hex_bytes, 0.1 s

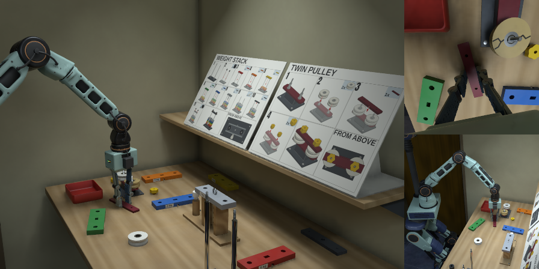R -277 604 1446, 0 100 0, 72 0 69, 25. Camera 628, 0 25 97, 100 0 0

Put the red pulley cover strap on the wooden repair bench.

7FE8027F3800800800E56
